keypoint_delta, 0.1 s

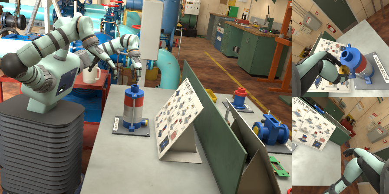R -141 335 1081, -1 100 1, 88 1 -47, 81, tips 13 -23 96, 18 100 97, 3 101 98. L -10 445 1408, 0 100 0, -52 0 85, 14, tips 13 -20 104, 13 -57 105, 6 -38 53. Base. Camera 690, 4 36 93, 99 -10 0

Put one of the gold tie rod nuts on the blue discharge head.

R500499501t500500500i500500500m500500500 L499509502509499487494499512t501487497i502513497m500500500 B500500500
